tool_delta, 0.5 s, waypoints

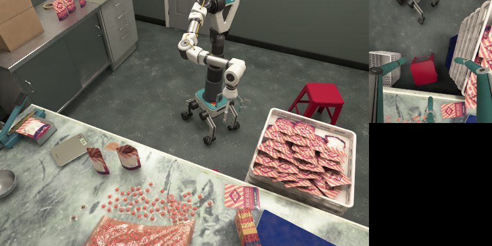R 250 1122 1062, 0 100 0, 70 0 -71, 148, tips 0 -80 199, 69 40 199, -69 40 199. Base. Camera 1349, 0 75 66, 100 0 0

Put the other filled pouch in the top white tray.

R495499503500501500501t500499500i500500500m500500500 B496432467
